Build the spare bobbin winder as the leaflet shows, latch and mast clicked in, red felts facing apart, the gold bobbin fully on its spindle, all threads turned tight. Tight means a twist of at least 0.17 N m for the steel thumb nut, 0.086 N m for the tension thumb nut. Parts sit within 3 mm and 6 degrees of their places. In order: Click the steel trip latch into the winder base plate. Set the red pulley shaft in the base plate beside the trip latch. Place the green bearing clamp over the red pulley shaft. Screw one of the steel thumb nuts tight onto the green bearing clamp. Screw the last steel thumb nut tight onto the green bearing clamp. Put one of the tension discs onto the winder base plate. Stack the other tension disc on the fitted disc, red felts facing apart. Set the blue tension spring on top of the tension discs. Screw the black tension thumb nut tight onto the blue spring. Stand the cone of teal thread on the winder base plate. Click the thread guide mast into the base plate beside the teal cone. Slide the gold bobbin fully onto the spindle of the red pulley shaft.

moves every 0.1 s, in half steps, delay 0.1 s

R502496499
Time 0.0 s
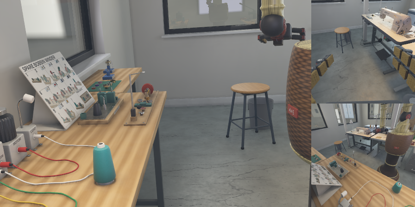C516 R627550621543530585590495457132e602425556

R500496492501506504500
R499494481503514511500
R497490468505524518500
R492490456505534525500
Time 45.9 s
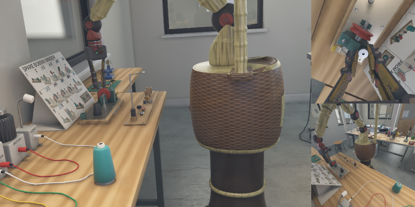C516 R427592662500600501411500454022e497446645

hold
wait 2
R501498502500546500500
R501498502500592500500
R501498502499608502500
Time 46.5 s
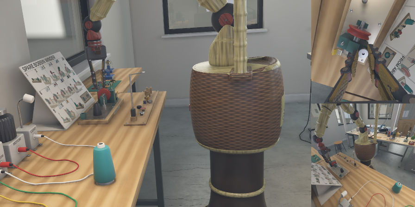C516 R427592662500600500403500476022e497446645

R501498502499610502500
R501498502500610500500
R503498503502610501500
R503498503501610502500
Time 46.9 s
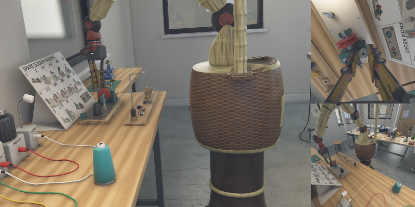C516 R427592662500600500416500555022e497446645

R503498503499610502500
R503498503499610502500
R503498503500602500510
R504498501500564500507
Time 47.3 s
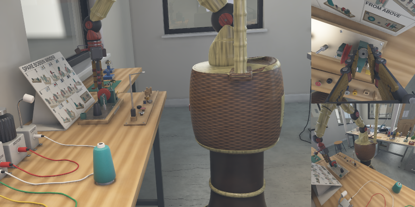C516 R427592662499600500484500599022e497446645

R504498501502518501500
R504498501502460501500
R504498501500412500500
R501496502500394500500
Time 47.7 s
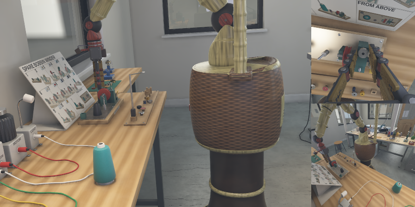C516 R427592662499600501479499598029e497446645

R501496502501392498500
R502496501501390498500
R502496501500390500500
R504496501500390500500
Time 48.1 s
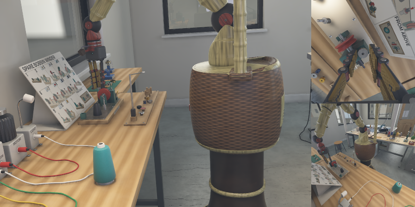C516 R427592662500600501414499551029e497447645

R504496501500390500500
R502496501500390500500
R501496502500400500485
R503498503500438500500
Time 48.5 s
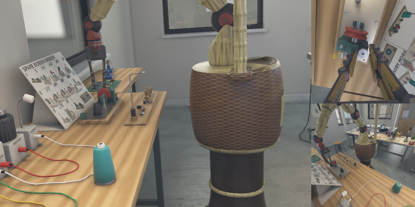C516 R427592662499600501404500471029e498447645

R504498501500488500500
R504498501500544500500
R502496501500588500500
R502496501500606500500
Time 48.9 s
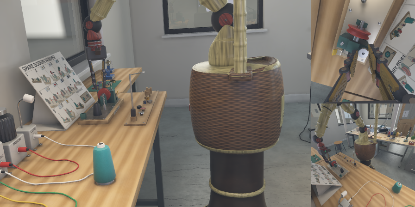C516 R427592663500600501403500477023e498447645

R502496501499608502500
R502496501499608502500
R502496501499608502500
R502496501499608502500
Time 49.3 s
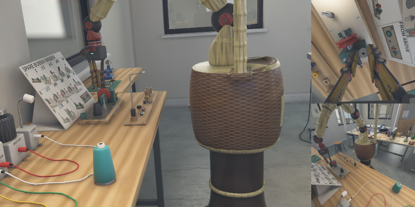C516 R427592662500600501417499556022e498447645

R501496502499608502500
R501496502499608502500
R501496502499602502510
R501496502500564500507
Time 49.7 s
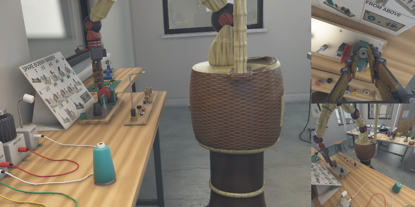C516 R427592662500600500484500599022e498447645

R501496502500516500500
R501496502502458501500
R501496502502412501500
R504498501500392500500
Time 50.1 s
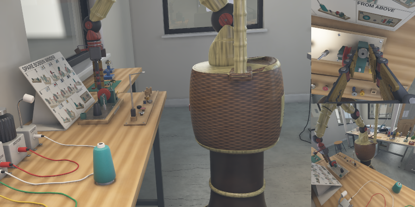C516 R426592663500600501480499598029e498447645

R504496501500390500500
R504496501500392500500
R502496501500390500500
R502498501501390498500
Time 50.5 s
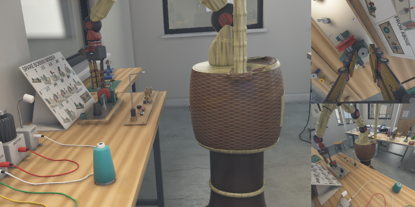C516 R427592662499600501414499551029e498447644

R504498501501392498500
R504498501500392500500
R504496501500398500484
R504496501500436500500
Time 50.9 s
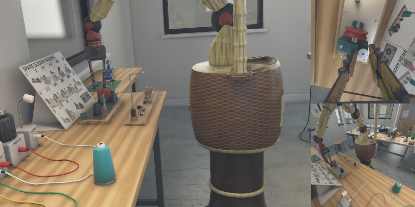C516 R427592662499600501404500471029e498447644

hold
Re480502503
Re480502503
Re482504503
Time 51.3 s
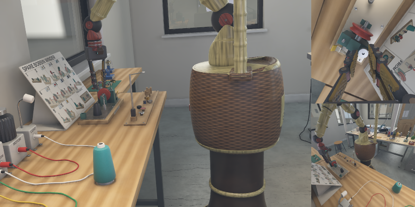C516 R427592662499600501411500454024e498447644

Re484504506
Re484504506
Re484504506
Re484504506
Re484504506
Re484504506
Re484504506
Re484504506
R502496501500508500500
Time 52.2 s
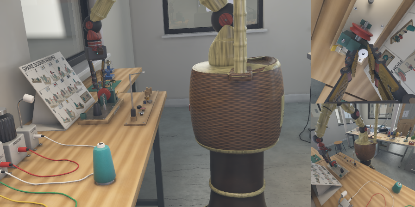C516 R427592662499600501411500454022e498447645

R502496501500546500500
R502496501500588500500
R502496501500606500500
R504496501499608502500
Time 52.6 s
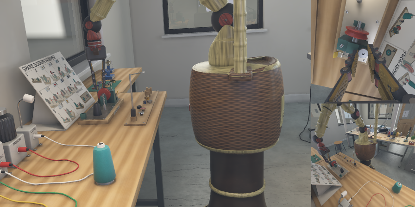C516 R427592662500600501401500487022e498447644

R503496503499608502500
R503496503499608502500
R504496501499608502500
R504496501499608502500
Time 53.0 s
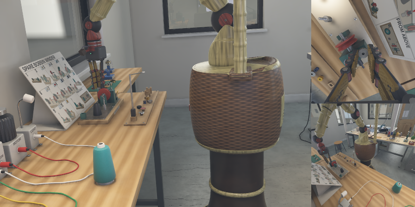C516 R427592662500600501423499564022e498447644

R504496501500610500500
R504498501500602500510
R504496501500564500507
R504496501500516500500
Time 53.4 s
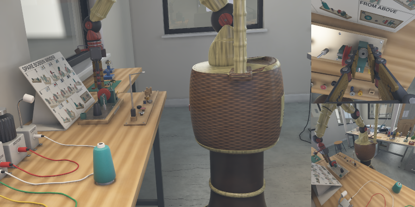C516 R427592662500600501493499600022e498447644

R504496501500458500500
R504498501500412500500
R501498502500392500500
R499498502500390500500
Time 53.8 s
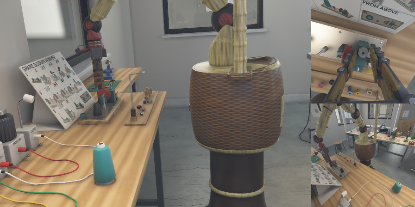C516 R427592662500600501470499595031e498447644

R502496501500392500500
R502496501500390500500
R502496501500390500500
R502496501500390500500
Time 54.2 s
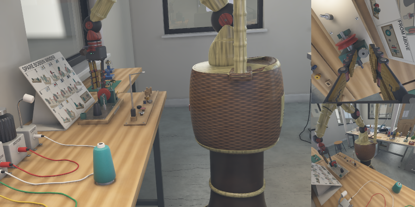C516 R427592662500600500409499541029e498447645

R504496501500390500500
R503496503502400501485
R503498503500438500500
R502498501500488500500
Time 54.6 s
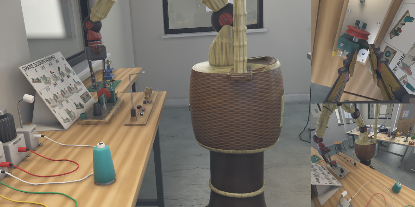C516 R427592662499600501407500463029e498447644

R502498501500544500500
R502496501500588500500
R502496501500606500500
R502496501499608502500
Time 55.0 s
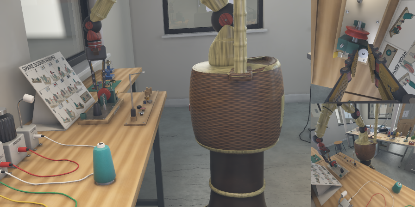C516 R427592662500600501401500487023e498448644

R502496501499608502500
R502496501499610502500
R502496501499610502500
R501496502499608502500
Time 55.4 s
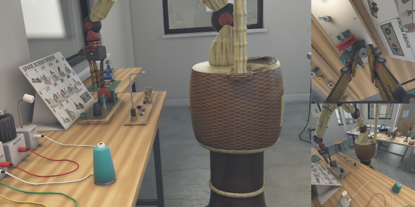C516 R427592662500600501423499564022e498448644

R501496502500608500500
R501496502500602500510
R501496502500564500507
R501496502501516502500
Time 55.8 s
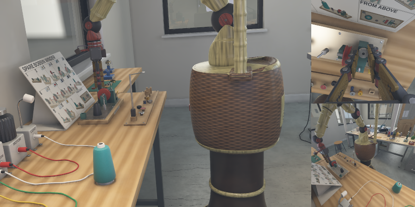C516 R427592662500600500493500600022e498448644

R503496503502458501500
R504496499500412500500
R502498499500392500500
R504498501500390500500
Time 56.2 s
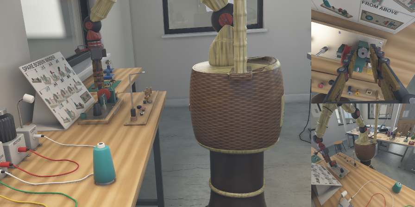C516 R427592662499600501470499595032e499448644

R504498501501390498500
R501496502501390498500
R502496501500392500500
R504498501500392500500
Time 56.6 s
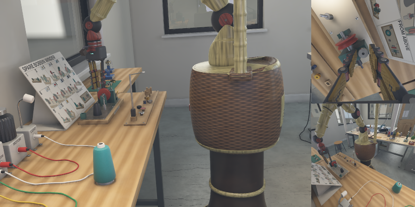C516 R427592662500600501409499541029e498448644

R504498501500390500500
R501496502500398500485
R501496502500438500500
hold
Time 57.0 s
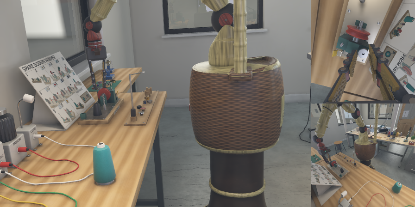C516 R427592662499600501407500463026e499448644

hold
hold
R502496501500546500500
R502496501500592500500
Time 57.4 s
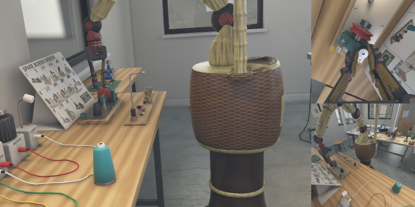C516 R427592662499600501411500455022e499448644

R502496501500608500500
R502496501499608502500
R502496501499608502500
R501496502499608502500
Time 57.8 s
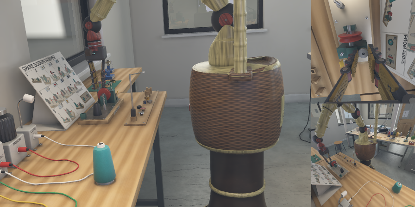C516 R427592662500600501404500528022e499448644

R501496502499608502500
R501496502499610502500
R501496502499610502500
R501496502500600500510
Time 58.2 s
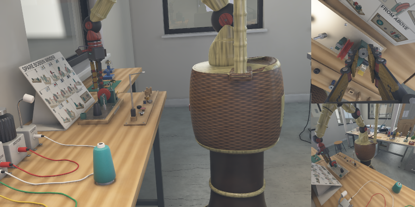C516 R427592662500600500456500590022e499448644

R501496502502562501507
R503496503502516501500
R503496503500458500500
R504498501500412500500
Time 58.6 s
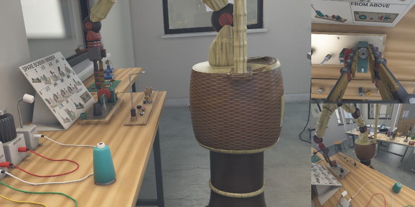C516 R427592662500600501501499600025e499448644

R502498501500394500500
R502496499500390500500
R502496501500390500500
R502496501500392500500
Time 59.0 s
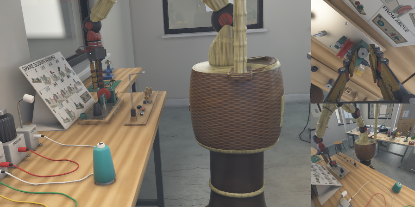C516 R427592662500600501434499575029e499448644

R502496501500392500500
R504496501500390500500
R503496503500390500500
R503498503500398500485
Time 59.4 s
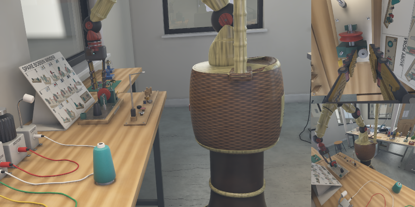C516 R427592662499600501400499501029e499448644

R502498501500438500500
R502498501500488500500
R502496501500544500500
R504496501500588500500
